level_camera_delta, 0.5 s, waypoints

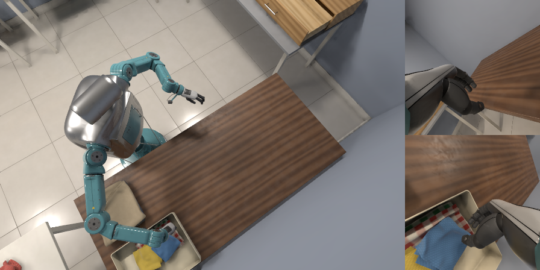R -196 1356 -176, -16 88 -45, 64 44 63, 30, tips 15 24 125, 21 70 125, 5 70 125. L -26 1298 616, 41 91 -7, -89 42 17, 39, tips 15 -20 125, 21 -74 125, 4 -74 125. Base. Camera 1487, 0 96 29, 100 0 0

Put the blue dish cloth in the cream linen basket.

R496436518514530488559t500468500i500530500m500532500 L500500500500500500556t501530499i500472500m500470500 B500500500
